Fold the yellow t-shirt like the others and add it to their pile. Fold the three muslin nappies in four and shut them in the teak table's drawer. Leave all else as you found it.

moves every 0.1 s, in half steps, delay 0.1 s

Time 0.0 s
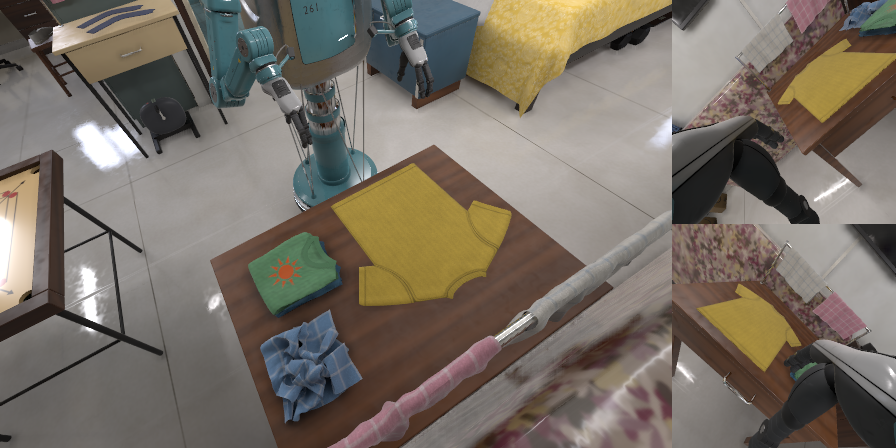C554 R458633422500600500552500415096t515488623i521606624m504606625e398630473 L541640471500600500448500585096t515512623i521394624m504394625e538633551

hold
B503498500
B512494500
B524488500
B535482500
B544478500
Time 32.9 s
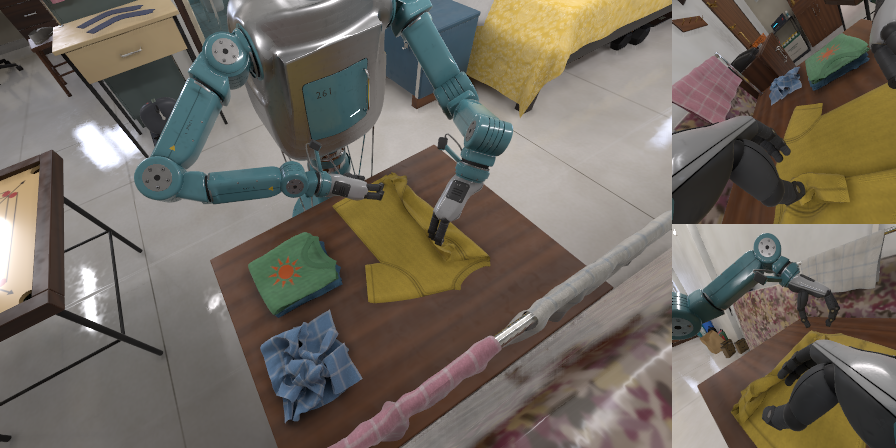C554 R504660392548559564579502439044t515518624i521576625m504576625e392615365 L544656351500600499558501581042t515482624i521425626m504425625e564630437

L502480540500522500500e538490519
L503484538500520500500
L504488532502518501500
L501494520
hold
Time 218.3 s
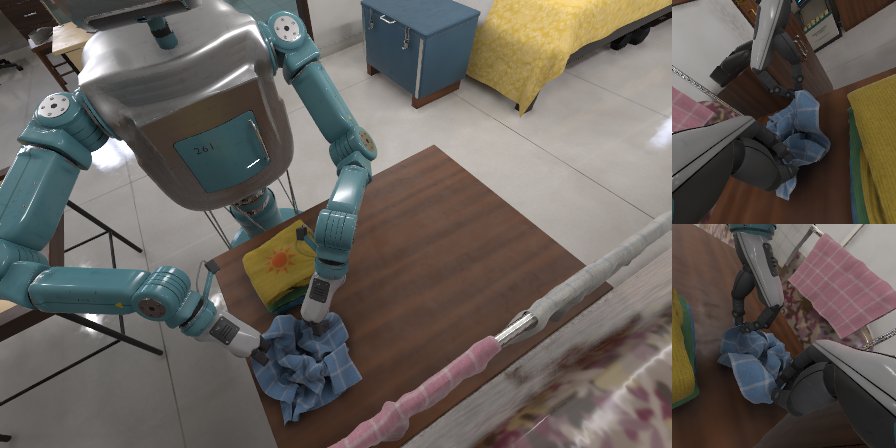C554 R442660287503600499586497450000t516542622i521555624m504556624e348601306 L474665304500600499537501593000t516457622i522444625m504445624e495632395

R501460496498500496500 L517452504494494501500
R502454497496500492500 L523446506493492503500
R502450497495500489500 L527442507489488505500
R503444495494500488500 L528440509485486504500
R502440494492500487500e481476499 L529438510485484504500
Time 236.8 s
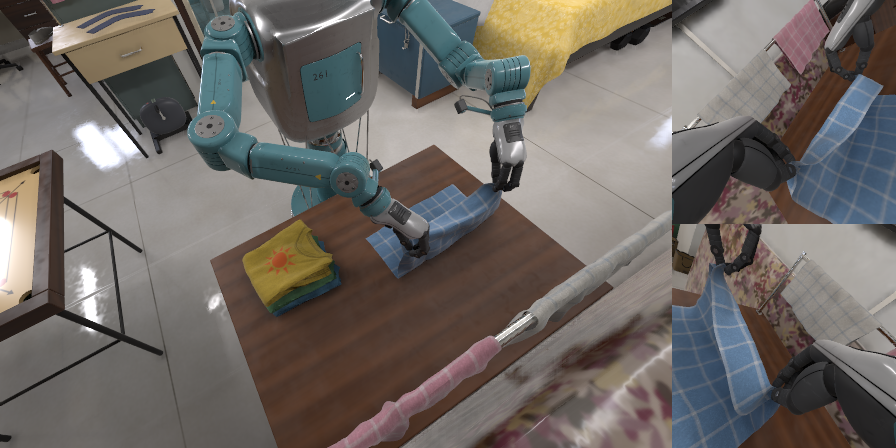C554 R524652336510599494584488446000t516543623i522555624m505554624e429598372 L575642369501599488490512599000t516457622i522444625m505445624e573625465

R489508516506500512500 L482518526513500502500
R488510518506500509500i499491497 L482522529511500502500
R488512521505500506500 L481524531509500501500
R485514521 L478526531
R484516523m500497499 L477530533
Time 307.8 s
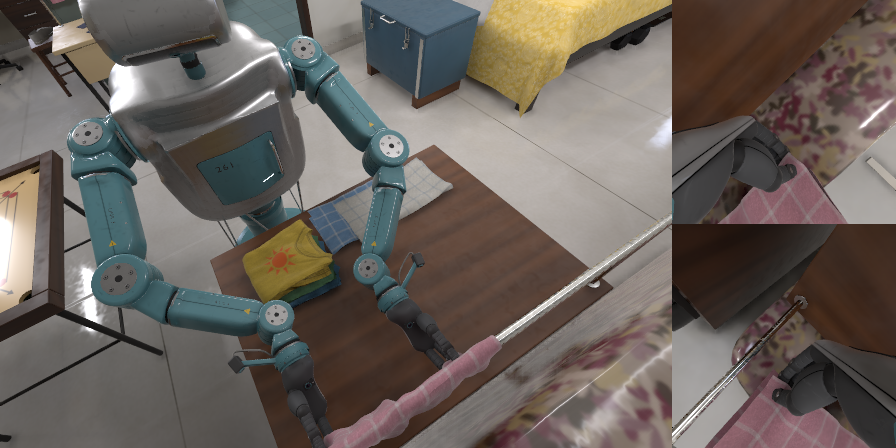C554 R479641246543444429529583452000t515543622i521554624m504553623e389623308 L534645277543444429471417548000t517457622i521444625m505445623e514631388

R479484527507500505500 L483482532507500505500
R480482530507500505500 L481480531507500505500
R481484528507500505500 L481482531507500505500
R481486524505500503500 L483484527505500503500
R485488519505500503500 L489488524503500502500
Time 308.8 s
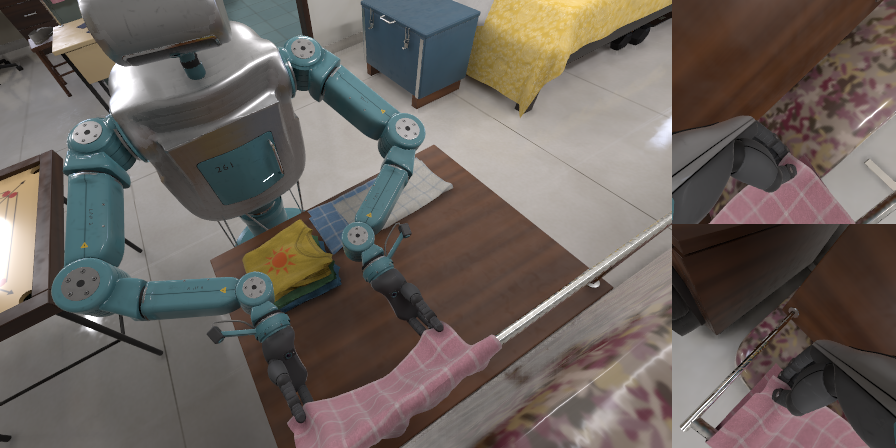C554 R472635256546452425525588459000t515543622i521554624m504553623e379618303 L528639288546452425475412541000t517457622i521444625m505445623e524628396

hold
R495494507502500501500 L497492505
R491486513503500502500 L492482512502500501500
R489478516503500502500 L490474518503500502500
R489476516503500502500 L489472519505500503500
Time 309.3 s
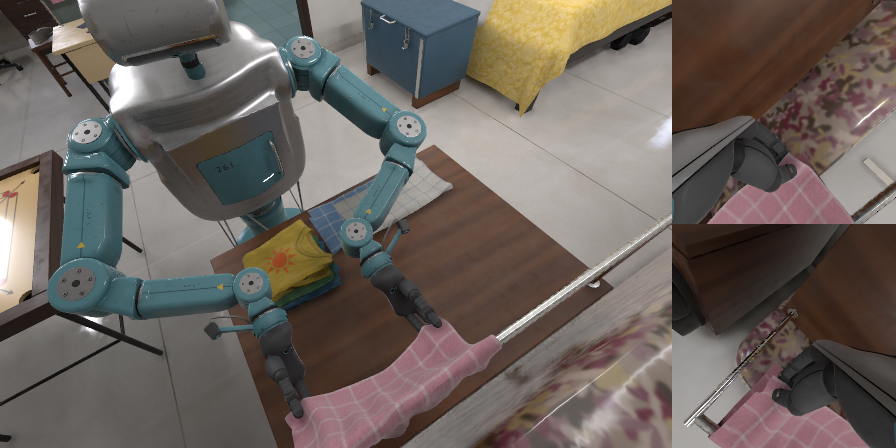C554 R471633258546454424524589461000t515543622i521554624m504553623e378617303 L527637290546453425476412540000t517457622i521444625m505445623e525627397

R488472518506500502500 L488470521505500503500
R486470520506500502500 L488466521505500503500
R485468521505500503500 L487462523507500505500
R485466521507500505500 L486462524507500505500
R484462523507500505500 L485458526507500505500
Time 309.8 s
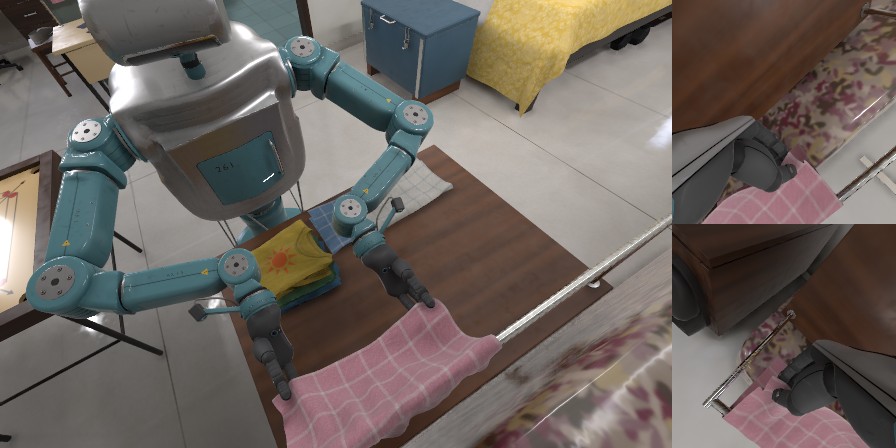C554 R468626263547459422521591465000t515543622i521554624m504553623e374613301 L524629296548459422479409535000t517457622i521444625m505445623e528622400

R483460525507500505500 L485456526507500505500
R483458525507500505500 L485454526508500503500
R483456525507500505500 L485452526505500503500
R482454522 L487448525503500502500
R484450523 L486446524
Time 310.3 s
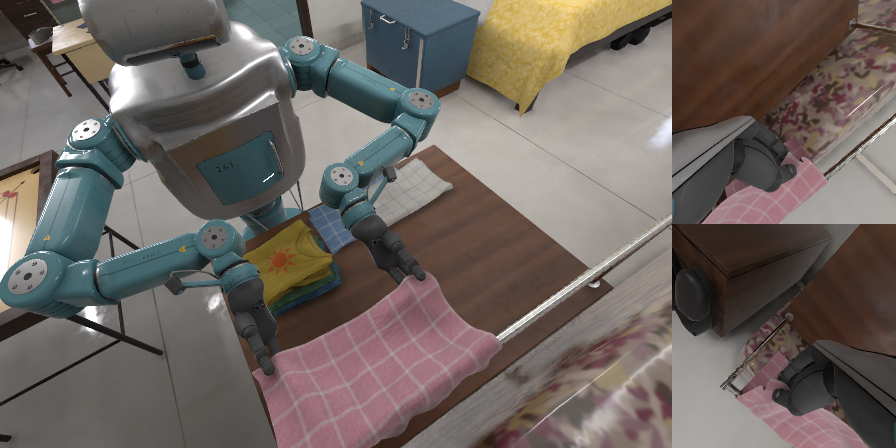C554 R463615269549466420518594471000t515543622i521554624m504553623e371606300 L520617303549465420482406530000t516457622i521444625m505445623e532616401

R484448523e497466498 L486442524
R485444521 L486442524
R485444521 L486440524
R485446521 L486442524
R484450523 L486448524
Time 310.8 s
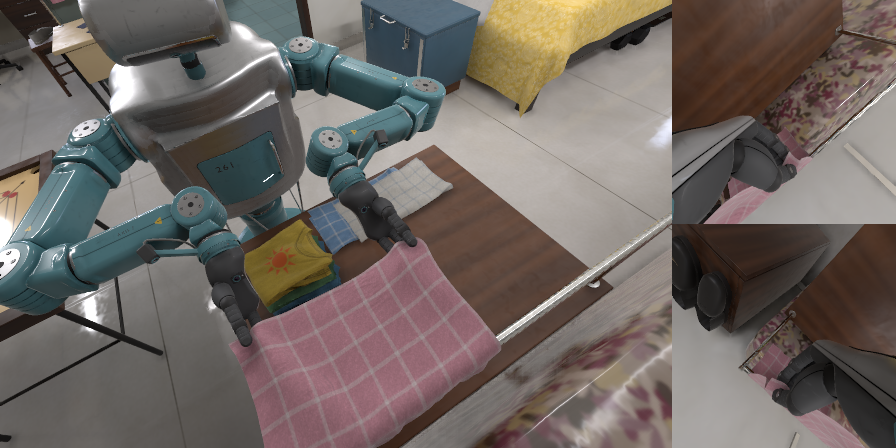C554 R459601275549466420518594471000t515543622i521554624m504553623e369598299 L516602309549466420482406529000t516457622i521444625m505445623e534609402

R484452523 L486452524
R483458525502500501500 L485458526502498501500
R483462525 L483462527
R485466526503500502500 L483466527503500502500e501470498
R486470524505500503500 L483468527505500503500
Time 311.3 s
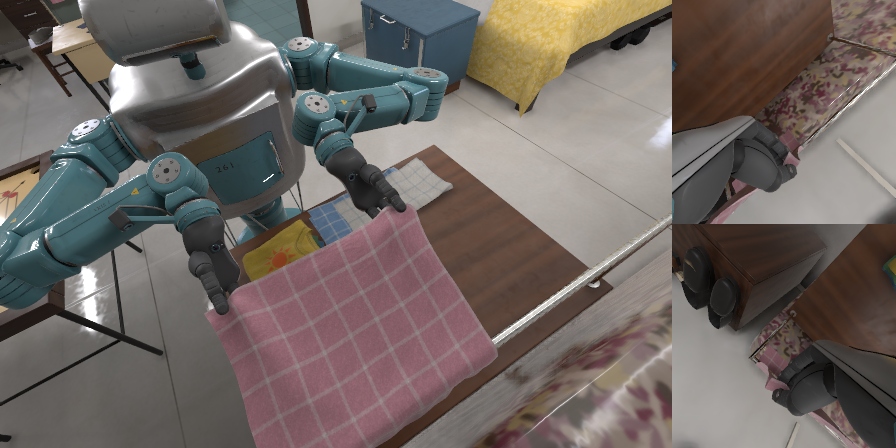C554 R455590282549467420517594472000t515543622i521554624m504553623e368592299 L512590316549467419483406528000t516457622i521444625m505445623e534603401

R484472523505502503500 L485470526505500503500
R484474523505502503500 L483474525505500503500
R486476524503500502500 L484478523
R487480523503500502500 L485480521503500502500
R486484520504500501500 L488484521503500502500
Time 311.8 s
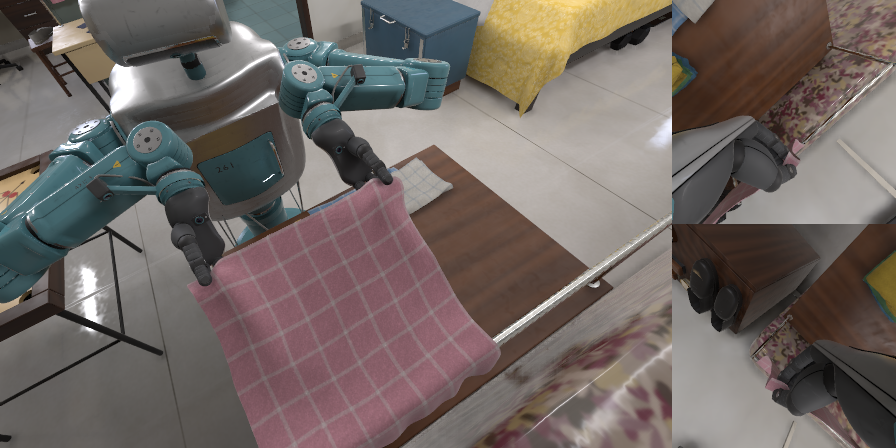C554 R451583288550472418514596476000t515543622i521553624m504553623e368586300 L508583323550472418485404524000t516457622i521444625m505445623e534596400

R488486518504500501500 L488486521503500502500
R489488516503500502500 L488488518503500502500
R490490515 L490490515e497480501
R494494508502500501500 L494494508e499480504
R498496503 L499498504e501492503
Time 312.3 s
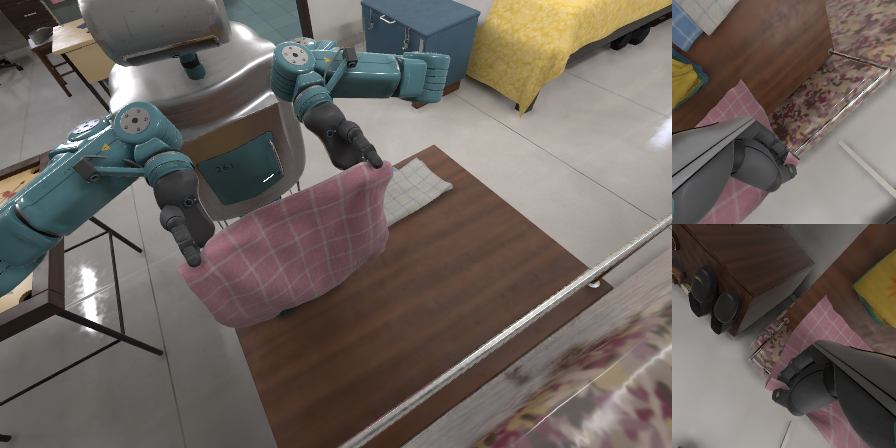C554 R448580293550475417513597479000t515543622i521553624m504553623e368583301 L505580328550475417487403522000t516457622i521444625m505445623e533592400

hold
hold
hold
hold
hold
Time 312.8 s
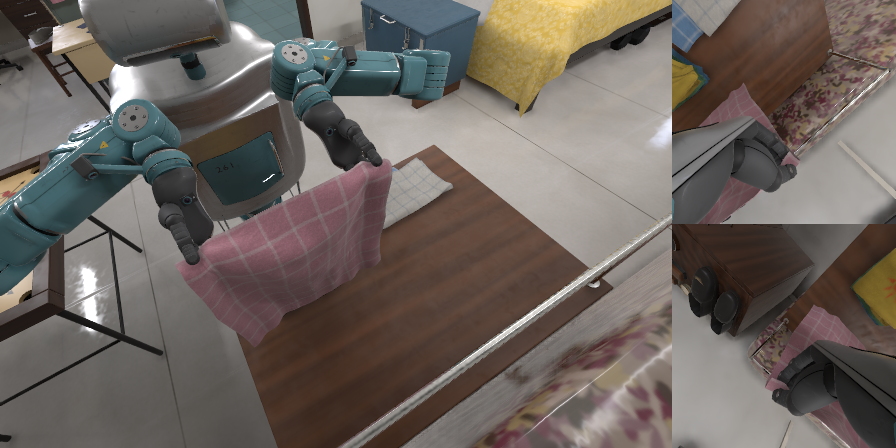C554 R448580293550475417513597479000t515543622i521553624m504553623e368583301 L505580328550475417487403522000t516457622i521444625m505445623e533591400

hold
hold
hold
hold
hold
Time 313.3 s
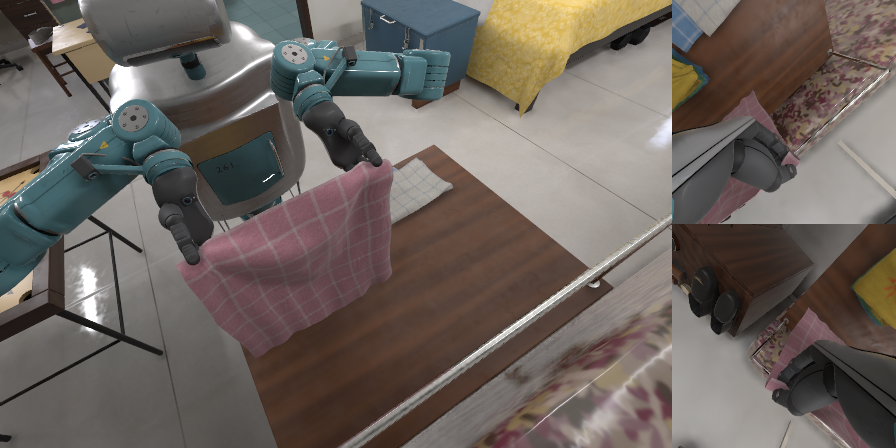C554 R448580293550475417513597479000t515543622i521553624m504553623e368583301 L505580328550475417487403522000t516457622i521444625m505445623e533591400

hold
hold
hold
hold
hold
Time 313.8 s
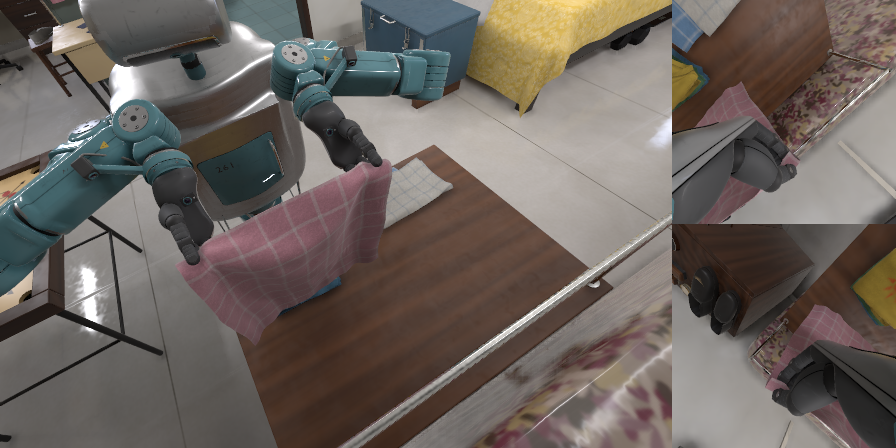C554 R448580293550475417513597479000t515543622i521553624m504553623e368583301 L505580328550475417487403522000t516457622i521444625m505445623e533591400

hold
hold
hold
hold
hold
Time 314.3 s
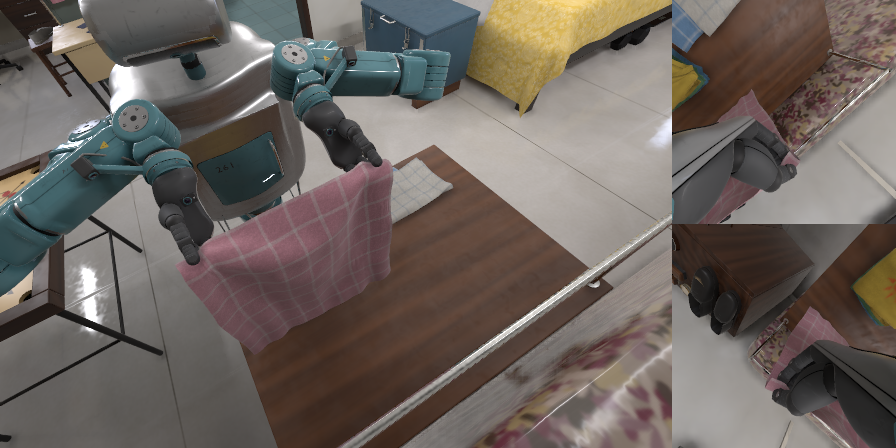C554 R448580293550475417513597479000t515543622i521553624m504553623e368583301 L505580328550475417487403522000t516457622i521444625m505445623e533591400

hold
hold
hold
hold
hold
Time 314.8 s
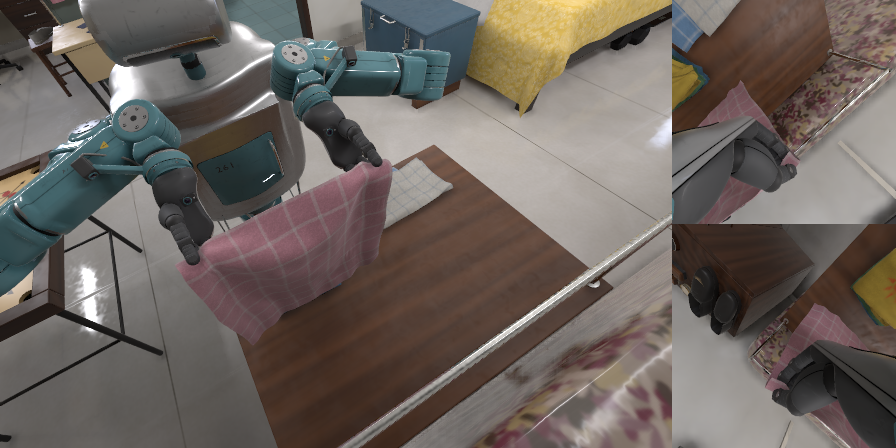C554 R448580293550475417513597479000t515543622i521553624m504553623e368583301 L505580328550475417487403522000t516457622i521444625m505445623e533591400

hold
hold
hold
hold
hold
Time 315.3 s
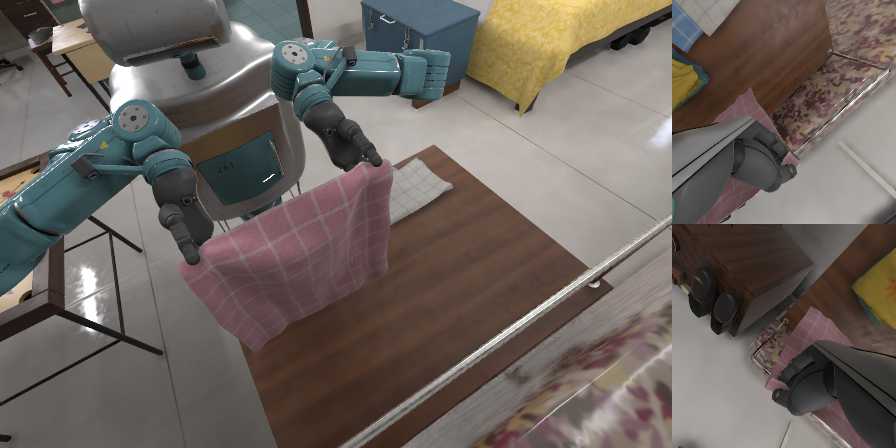C554 R448580293550475417513597479000t515543622i521553624m504553623e368583301 L505580328550475417487403522000t516457622i521444625m505445623e533591400

hold
hold
hold
hold
hold
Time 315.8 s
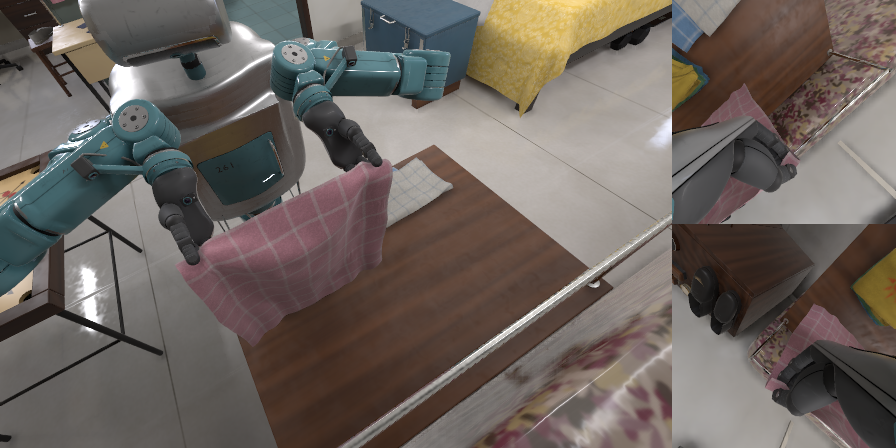C554 R448580293550475417513597479000t515543622i521553624m504553623e368583301 L505580328550475417487403522000t516457622i521444625m505445623e533591400

hold
hold
hold
hold
hold
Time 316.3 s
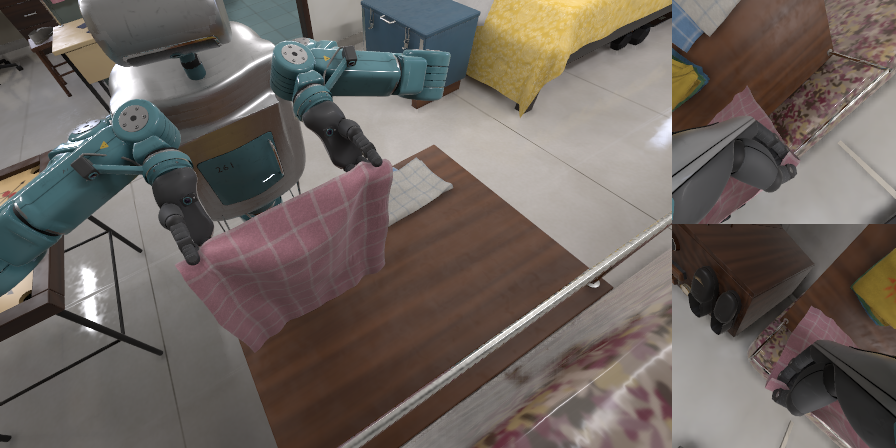C554 R448580293550475417513597479000t515543622i521553624m504553623e368583301 L505580328550475417487403522000t516457622i521444625m505445623e533591400

hold
hold
hold
hold
hold
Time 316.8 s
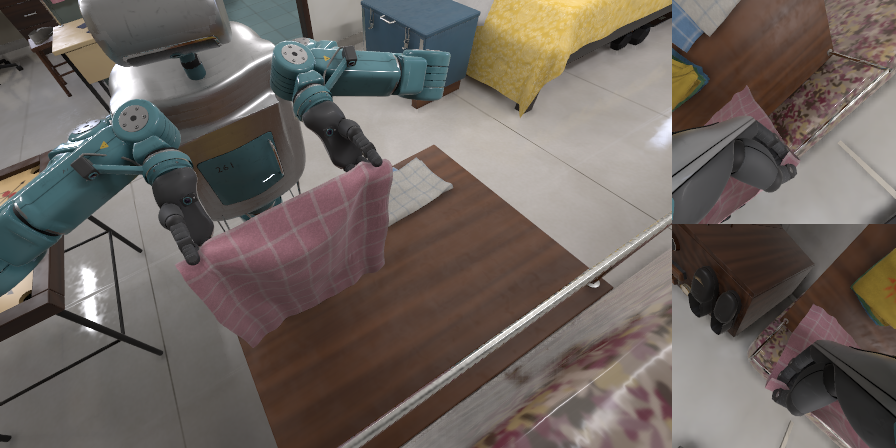C554 R448580293550475417513597479000t515543622i521553624m504553623e368583301 L505580328550475417487403522000t516457622i521444625m505445623e533591400

hold
hold
hold
hold
hold
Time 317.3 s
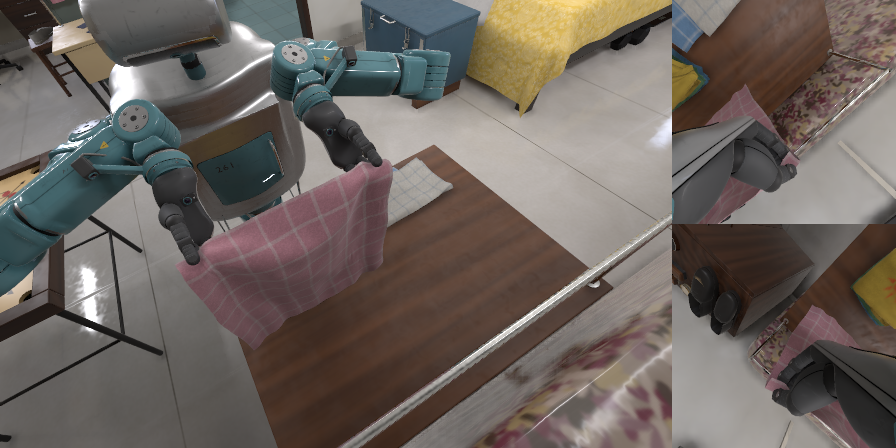C554 R448580293550475417513597479000t515543622i521553624m504553623e368583301 L505580328550475417487403522000t516457622i521444625m505445623e533591400

hold
hold
hold
hold
B499502500
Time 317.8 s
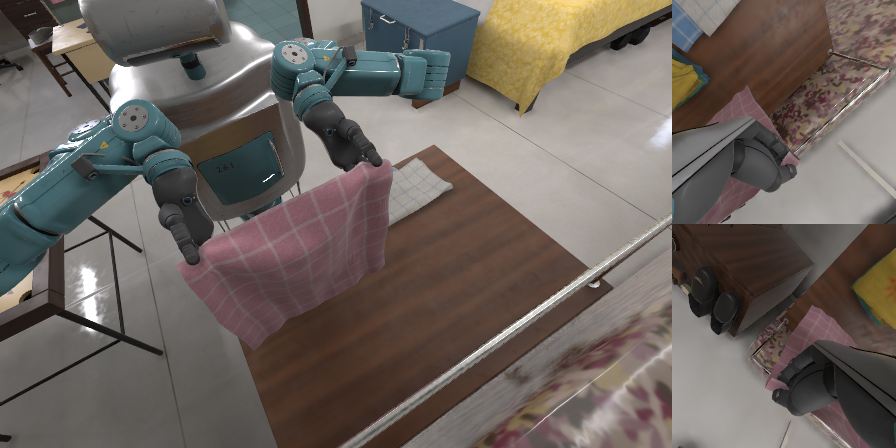C554 R448580293550475417513597479000t515543622i521553624m504553623e368583301 L505580328550475417487403522000t516457622i521444625m505445623e533591400

B495507500
B490513500
B486520500
B481528500
B477534500
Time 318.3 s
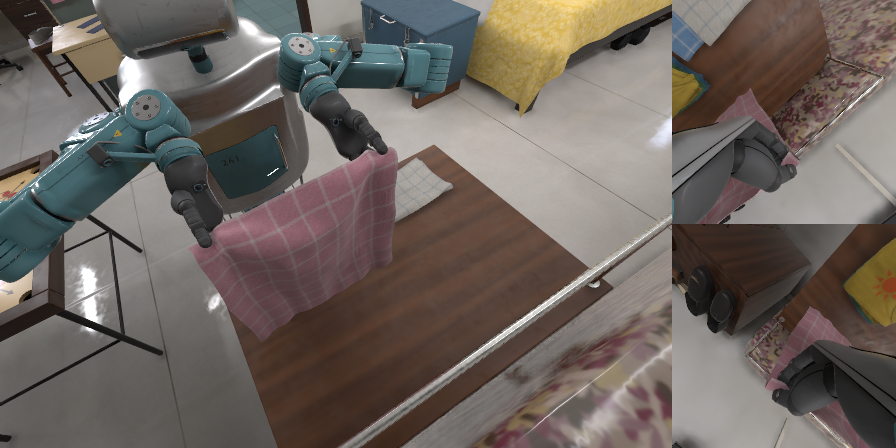C554 R451580300550475417513597479000t515543622i521553624m504553623e371583307 L508580335550475417487403521000t516457622i521444625m505445623e536591406

B473539501
B469543501
B466548500
B464552500
B463554501
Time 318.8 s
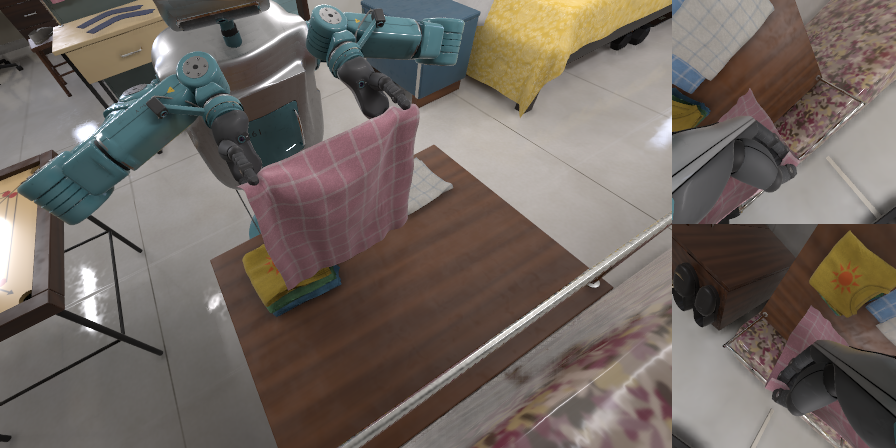C554 R463580327551475417513597479000t515543622i521553624m504553623e382583331 L520580362550475417487403522000t516457622i521444625m505445623e547591431

B461555501
B461556500
B461556500
L500500500502500501500 B461556500
B462554501
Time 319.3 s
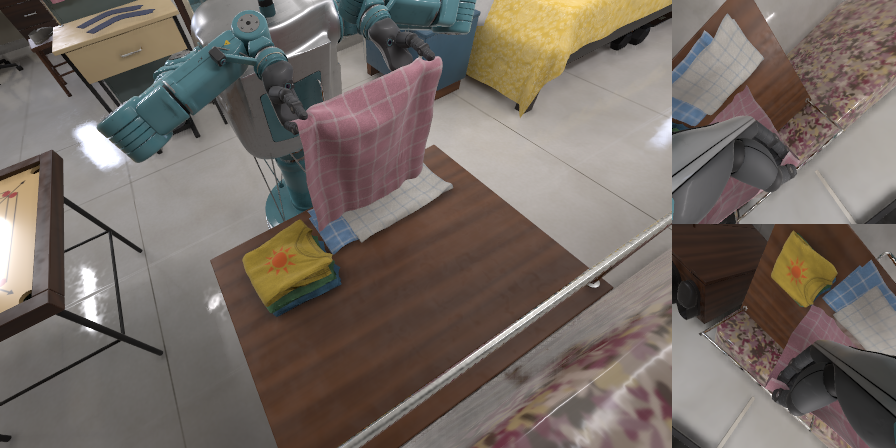C554 R479580362551475417513597479000t515543622i521553624m504553623e397583366 L536580397551475417487403521000t516457622i521444625m505445623e562591465

B464551501
B467547500
B470543500
B474538500
B478533500
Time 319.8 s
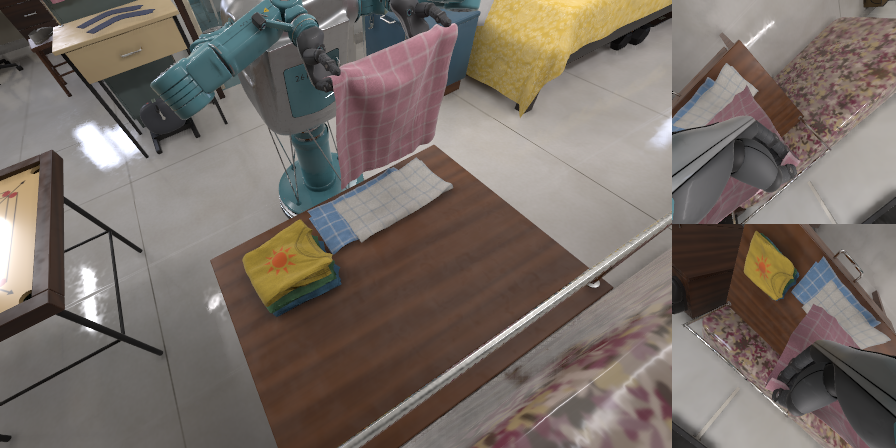C554 R492580392551475417513597479000t515543622i521553624m504553623e411583396 L549580427551475417487403521000t516457622i521444625m505445623e576591496

B482527500
B486520500
B490513500
B495506500
hold
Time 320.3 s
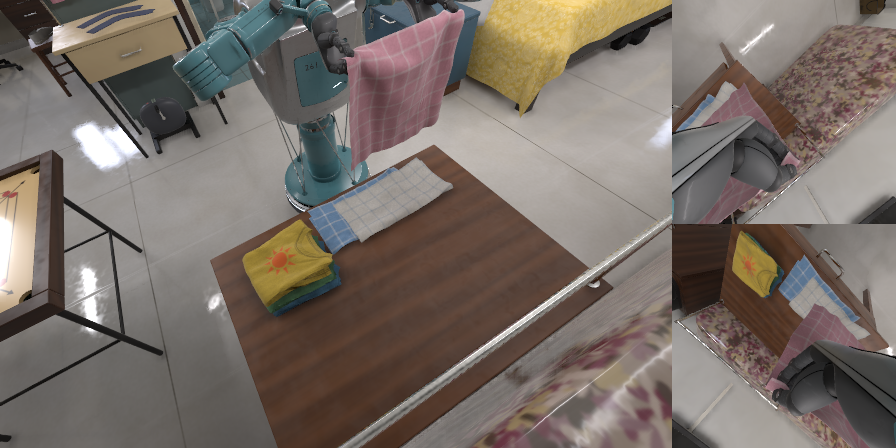C554 R498580405551475417513597479000t515543622i521553624m504553623e418583411 L554580440551475417487403521000t516457622i521444625m505445623e582591511

hold
hold
hold
hold
hold
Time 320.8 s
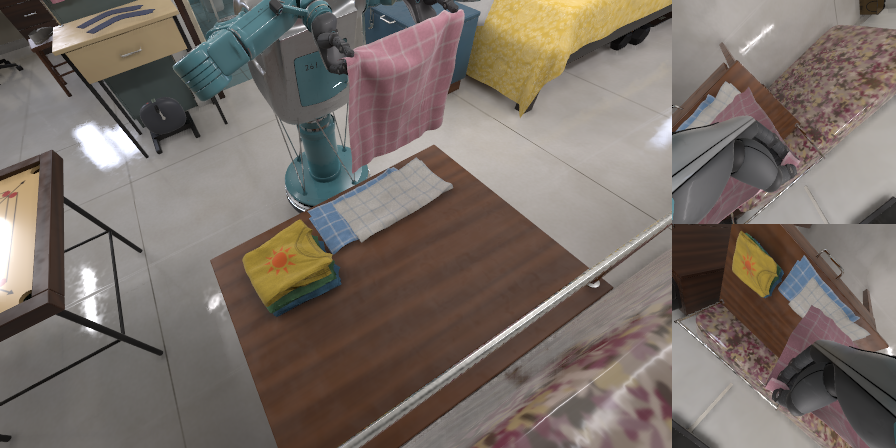C554 R498580404551475417513597479000t515543622i521553624m504553623e418583412 L554580440551476417487403521000t516457622i521444625m505445623e582591512

hold
hold
hold
hold
hold
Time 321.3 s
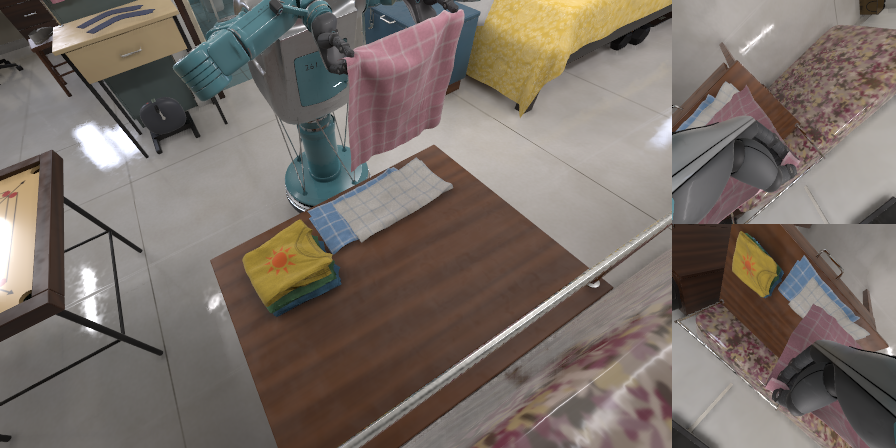C554 R498580404551475417513597479000t515543622i521553624m504553623e418583412 L554580440551476417487403521000t516457622i521444625m505445623e582591512

hold
hold
hold
hold
hold
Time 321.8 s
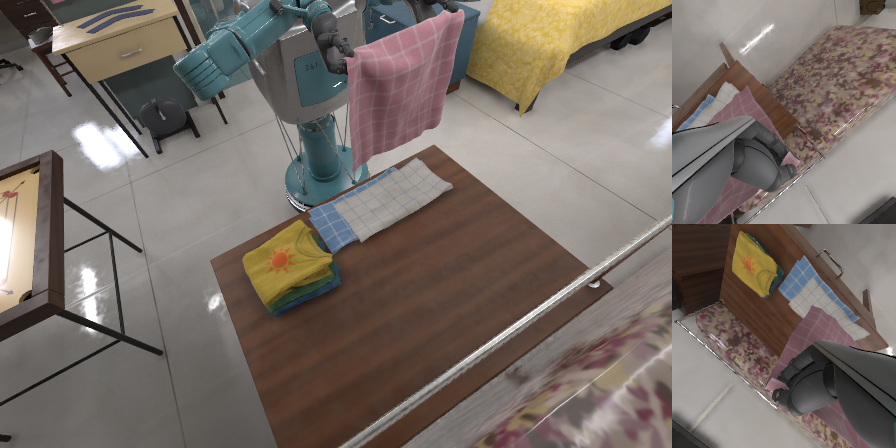C554 R498580404551475417513597479000t515543622i521553624m504553623e418583412 L554580440551476417487403521000t516457622i521444625m505445623e582591512

hold
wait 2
R501508503 L501508503
R501518506502500501500 L503516507502500501500e505498511
R503524507 L504520508e509492518
R503524507502500501500 L505522506502500501500e507494517
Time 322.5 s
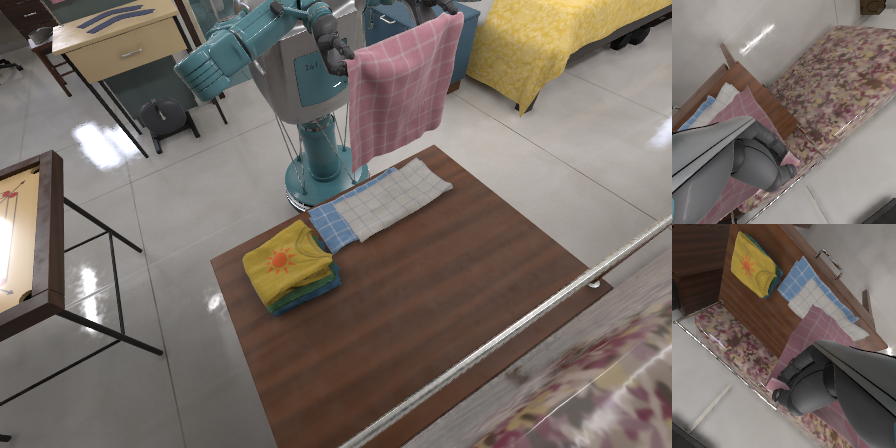C554 R498582405551476417513597480000t515543622i521553624m504553623e418584412 L555582440551476417487403520000t516457622i521444625m505445623e583591513

R503524507503500502500 L504524505503500502500
R503528507 L503526507
R503530507503500502500 L504528508503500502500
R503530507503500502500 L507528507503500502500
R503530507503500502500 L505530506503500502500
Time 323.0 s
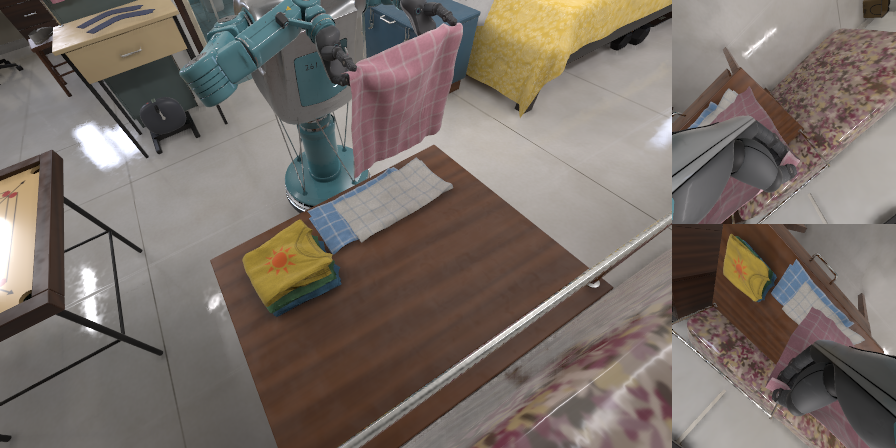C554 R498589407551479417511598482000t515543622i521553624m504553623e420587411 L556588442551478417489402518000t516457622i521444625m505445623e585592516

R504532505503500502500 L504530505503500502500
R502534504503500502500 L505530503503500502500
R502534504503500502500 L505532503503500502500
R503534502503500502500 L502532504503500502500
R503534502503500502500 L502532504503500502500
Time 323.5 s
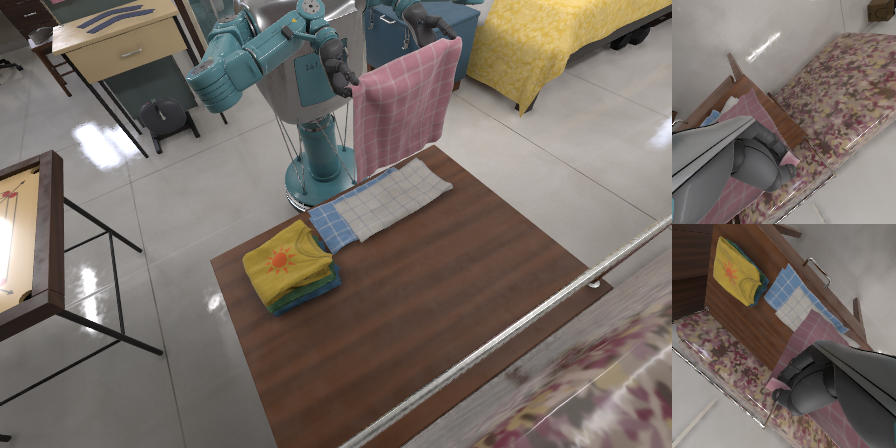C554 R499598408552482416509598485000t515543622i521553624m504553623e421591411 L557597443551482416491402515000t516457622i521444625m505445623e586597519

R502534501503500502500 L504532501503500502500
R502534497503500502500 L505534496503500502500
R509532484 L510534485
R518532471 L517532473
R521532466502500501500 L521532466502502501500
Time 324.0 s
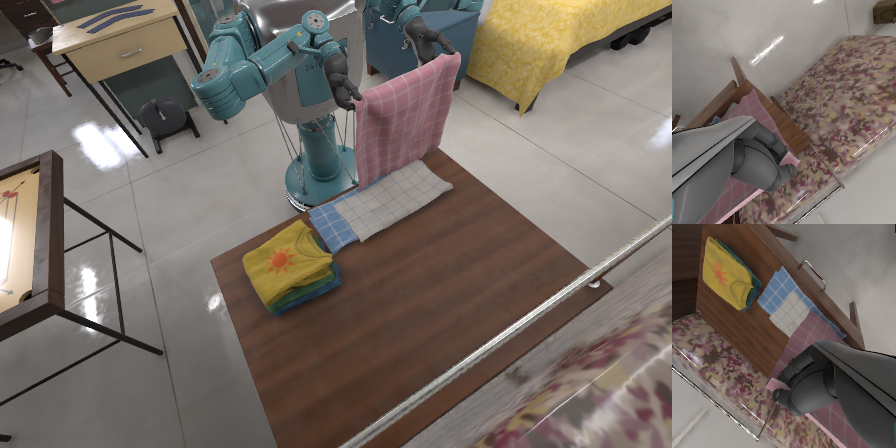C554 R500607407552485416508599487000t515543622i521553624m504552623e421596411 L558605443552485416492401513000t516457622i521444625m505445623e587601520

R521532466503500502500 L521530466503502502500
R520532468506500502500 L522532469508500503500
R520532468508500503500 L520534468508500503500
R519534469508500506500 L519534469507500505500
R518532471508500506500 L518532471508500506500e495520494
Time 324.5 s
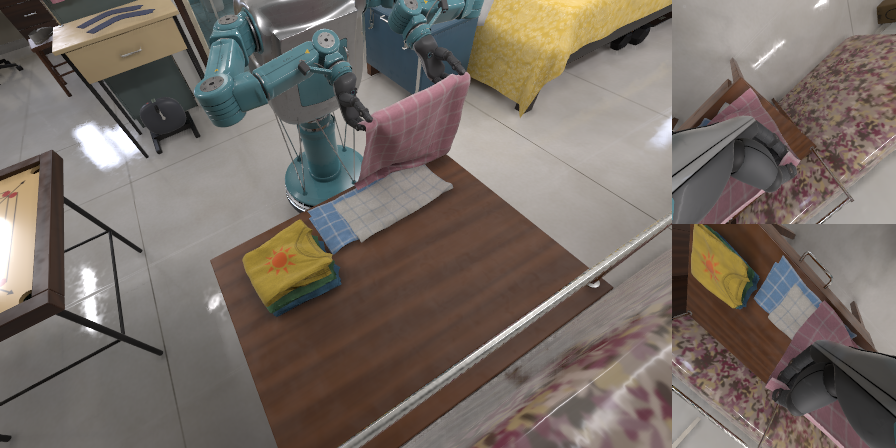C554 R506615398552489415506599491000t515543622i521553624m504552623e421600411 L564614434552489415494401509000t516457622i521444625m505445623e586605520

R518532471508500506500 L518532471508500506500
R518534471507500505500 L518532471507500505500
R518534474507500505500 L518532471507500505500
R518530474507498505500 L517532473507500505500
R515530474507498505500 L515532474507500505500
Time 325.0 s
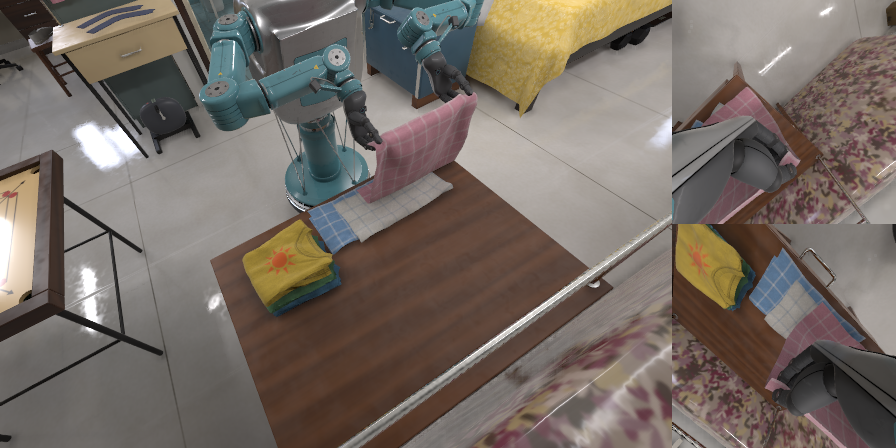C554 R510624390552497414501600498000t515543622i521553624m504552623e422603411 L568623425552497415498400502000t516457622i521444625m505445623e585609518

R514530476507500505500 L515530474507500505500
R514528476508500503500 L514528476507502505500
R513526477506500502500 L515528479505502503500
R512526479505500503500 L514526480505500503500
R511526481505500503500 L512524479505500503500
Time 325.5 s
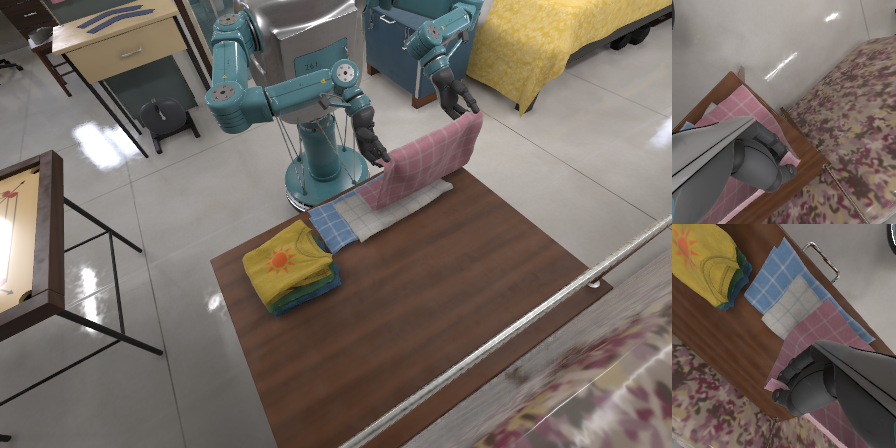C554 R514632383552504415498600504000t515543622i521553624m504552623e424606411 L572631419552504414502400497000t516457622i521444625m505445623e583611515

R511522481505500503500 L511524481505500503500
R510520482505500503500 L511522484505500503500
R509520484 L510520485503500502500
R506518487503500502500 L506516487503500502500
R505510493 L503510492
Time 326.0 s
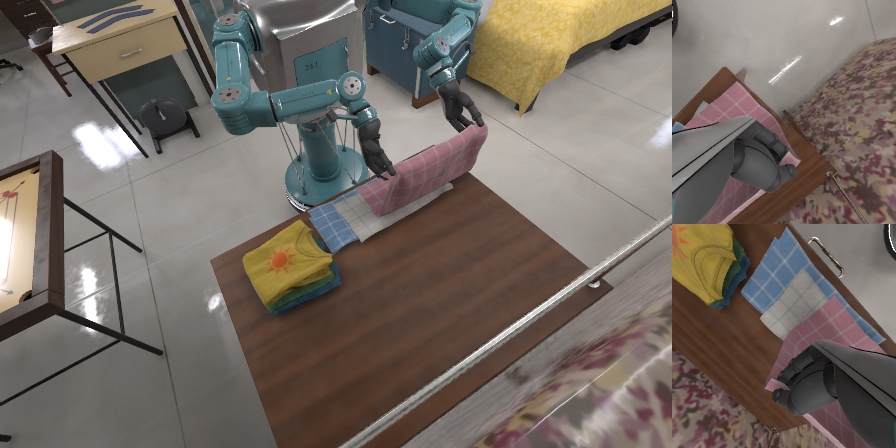C554 R517638378552509415495600508000t515543622i521553624m504552623e427607412 L575637414552509415505400492000t516457622i521444625m505446623e581613513

hold
R500500500
hold
hold
hold
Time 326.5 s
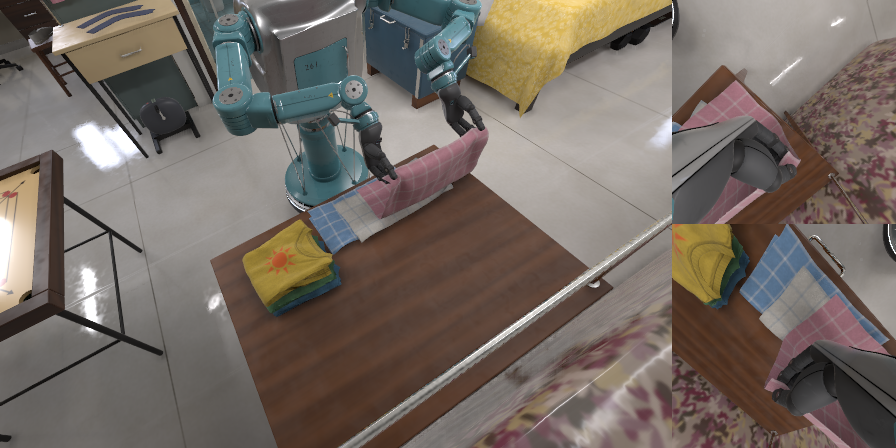C554 R518640378552510415495599509000t515543622i521553624m504552623e427608412 L576639413552510415506401491000t516457622i521444625m505446623e581613512

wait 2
R495502507502500501500 L498502503502500501500
R491504513505500503500 L494506508506500502500
R489508516507500505500 L490508510508500503500
R486508520508500506500 L489510512508500506500
R484512520510500507500 L488512514508500506500
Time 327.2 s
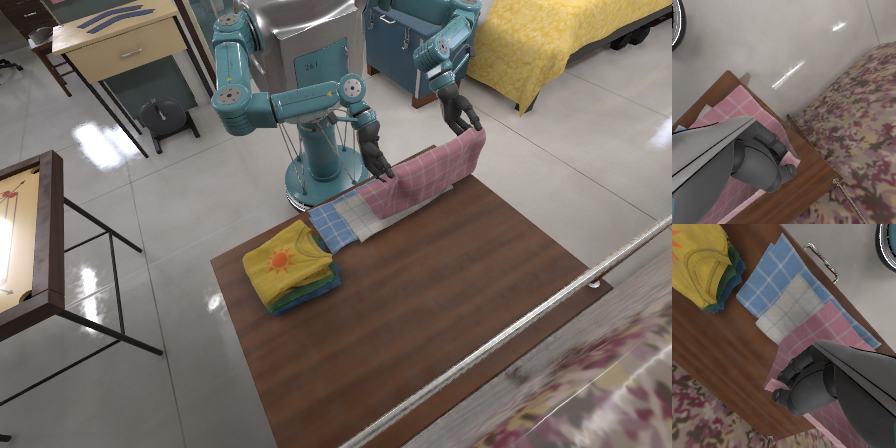C554 R516641380551514415492599512000t515543622i521553624m504552623e426608412 L574640415551514415507401488000t516457622i521444625m505446623e581613512

R482512522511500505500 L486516517510500507500
R481514524511500505500 L485518519510500507500
R481516524510500507500 L485520519512500508500
R482520526512500508500 L486522520512500508500
R482522526510500507500 L485524521510500507500
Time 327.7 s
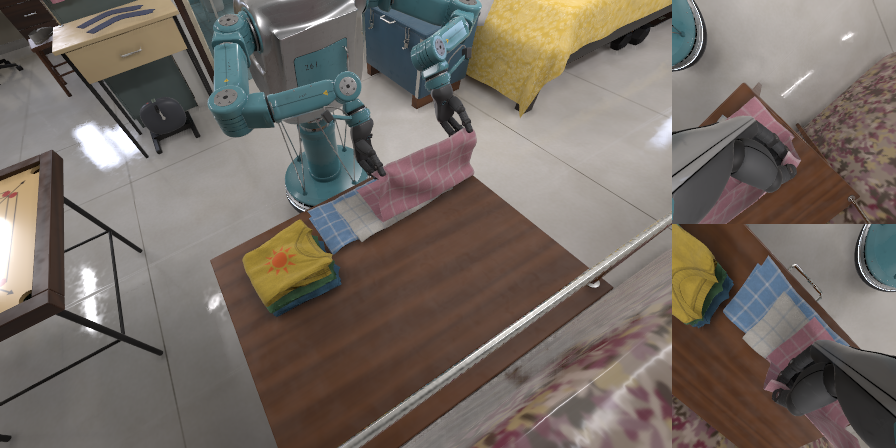C554 R511645387550525417487597521000t515543622i521553624m504552623e424608412 L571645419550525417513403478000t516457622i521444625m505446623e581614513

R481526528507500505500 L482528522507500505500
R479530527 L481532524
R480534525 L483536525
R482536526 L482538526
R485538526 L483538525
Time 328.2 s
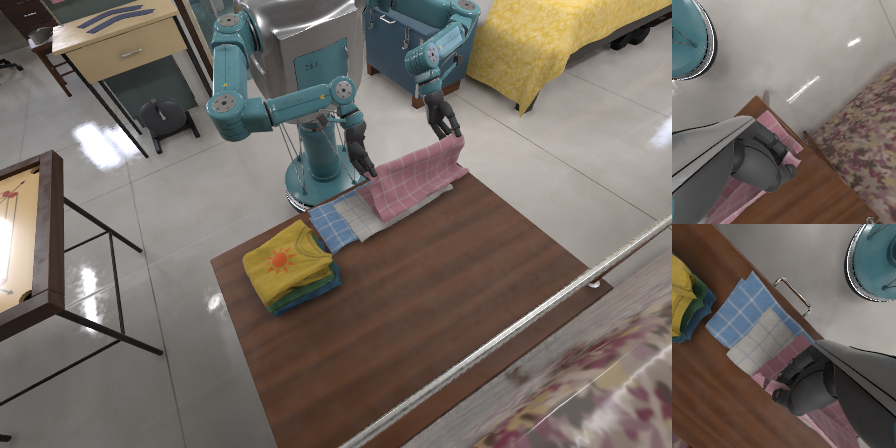C554 R506653394550530419484595525000t515543622i521553624m504552623e421612412 L566653426549530418516405475000t516457622i521444625m505446623e581617515

R485538521502500501500 L485538521
R486536520507500505500 L488536518508500503500
R489532516514500507500 L489534516514500507500
R491528513521500512500e504496498 L491530513520500514500
R493526510524500514500 L493528510525500517500
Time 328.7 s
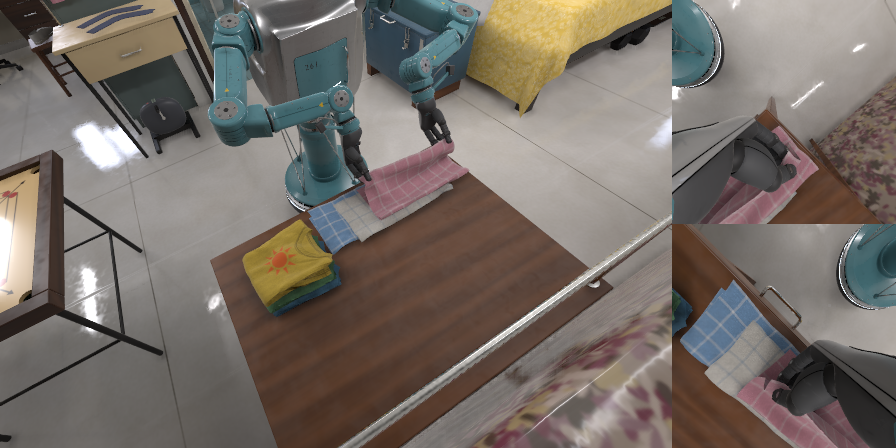C554 R502663399549537421481593532000t515543622i521553624m504552623e420616413 L563663431548537421519407468000t516457622i521444625m505446623e581621517

R494524508525500517500 L495526507526500515500
R495522507523500516500 L495522507523500513500
R497520505520500514500 L497520505518500512500
R498516503516500509500 L498518503516500511500
R499510502509500504500 L499512502
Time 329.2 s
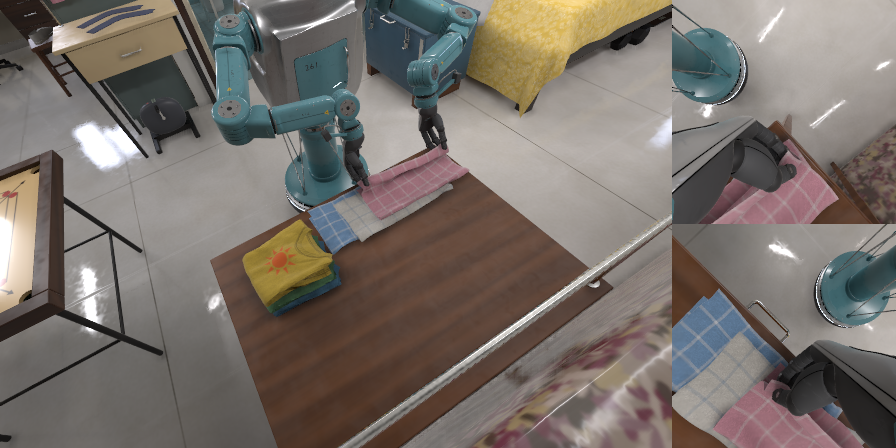C554 R501670402542558431470581550000t515543622i521553624m504552623e422616413 L561670433542558430530418451000t516457622i521444625m505446623e579621514

R499504502503500502500 L499504502503500502500
R500500500
hold
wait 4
R500494500503500502500 L500494500503500502500
R500488500508500506500 L500488500508500506500
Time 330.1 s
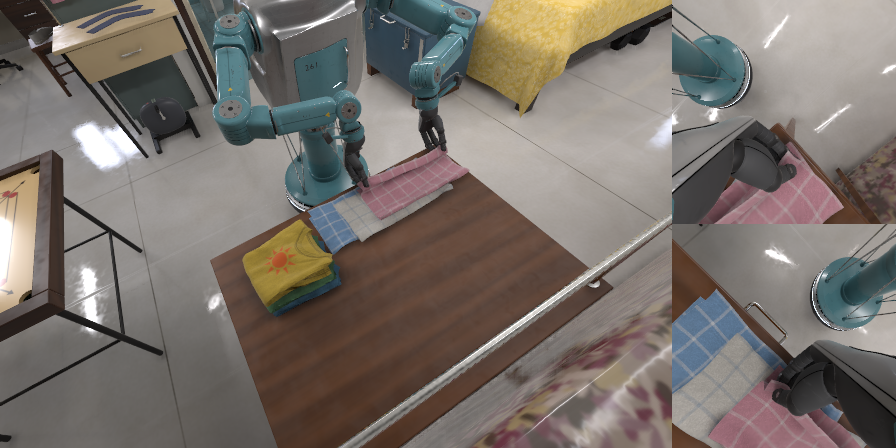C554 R501670402541561432468580552000t515543622i521553624m504552623e423616413 L561671434541561432532420448000t516457622i521444625m505446623e579622513

R502482501512500508500 L499482497513500506500
R502482501513500509500 L499480497514500507500
R502482501514500507500 L498482499513500509500
R502484501511500505500 L497486501510500507500
R500490500507500505500 L498492499505500503500
